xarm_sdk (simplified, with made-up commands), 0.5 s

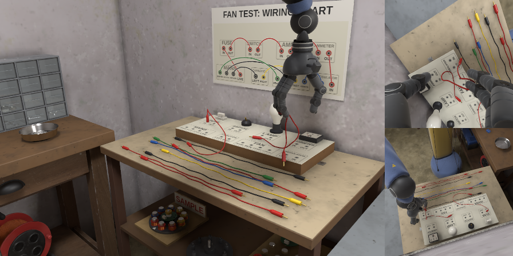R 915 -548 201, 0 0 -100, -77 64 0, 80, tips 0 -52 176, 15 51 178, -15 50 178. Base. Camera -93 -909 496, 75 58 -32, 60 -80 -4
arm.set_servo_cartesian([915.5, -547.9, 200.7, 180.0, 0.0, -130.1])
arm.set_gripper_position(447)
arm.move_thumb(0.0, -52.1, 176.3)
arm.move_index(15.2, 50.6, 177.9)
arm.move_middle(-15.2, 50.4, 178.3)
base.move(0.0, 0.0, 0.0)

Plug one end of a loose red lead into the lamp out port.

arm.set_servo_cartesian([916.7, -548.8, 198.1, 180.2, 0.1, -130.1])
arm.move_thumb(0.0, -51.6, 176.9)
arm.move_middle(-15.2, 50.3, 177.8)
